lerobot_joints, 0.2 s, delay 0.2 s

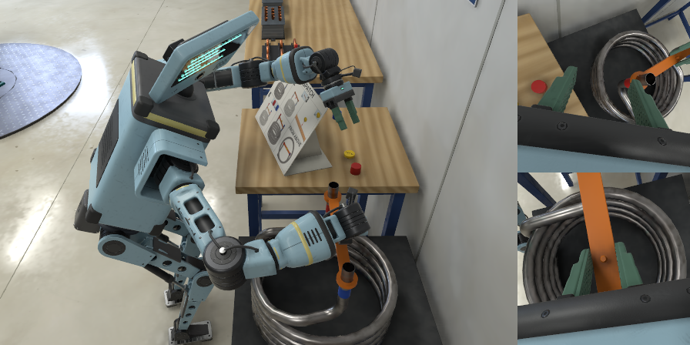R joints 90 80 -50 90 -63 82 -67, 496 -444 115, 17 57 -81, 97 -25 2, 29. L joints 126 -7 -59 52 -99 77 5, 629 -158 276, 24 -60 -76, -81 -56 17, 66. Torso joints 339. Base. Camera 90 -1197 1027, 17 75 -64, 97 -24 -2
{"right_j1.pos": 89.5, "right_j2.pos": 79.7, "right_j3.pos": -50.3, "right_j4.pos": 90.3, "right_j5.pos": -62.7, "right_j6.pos": 82.3, "right_j7.pos": -67.4, "right_grip.pos": 27, "left_j1.pos": 125.6, "left_j2.pos": -7.3, "left_j3.pos": -59.2, "left_j4.pos": 52.1, "left_j5.pos": -99.2, "left_j6.pos": 76.5, "left_j7.pos": 5.3, "left_grip.pos": 60, "t1.pos": 339.3, "forward.pos": 0.0, "left.pos": 0.0, "turn_left.pos": 0.0}

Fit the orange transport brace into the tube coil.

{"right_j1.pos": 88.6, "right_j2.pos": 79.8, "right_j3.pos": -50.5, "right_j4.pos": 90.2, "right_j5.pos": -62.7, "right_j6.pos": 81.4, "right_j7.pos": -68.3, "right_grip.pos": 1, "left_j1.pos": 125.6, "left_j2.pos": -7.3, "left_j3.pos": -59.2, "left_j4.pos": 52.1, "left_j5.pos": -99.2, "left_j6.pos": 76.5, "left_j7.pos": 5.3, "left_grip.pos": 60, "t1.pos": 339.2, "forward.pos": 0.0, "left.pos": 0.0, "turn_left.pos": 0.0}
